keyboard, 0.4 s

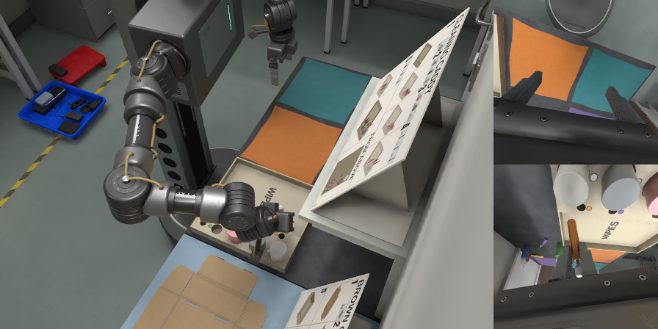R 4 1124 662, 31 80 52, -95 21 24, 15. L 27 1039 1145, 0 100 0, 39 0 92, 110. Base. Camera 1253, -6 80 60, 100 8 0

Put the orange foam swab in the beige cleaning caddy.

R> a6 f6 s6 i9 e10 j5 x5
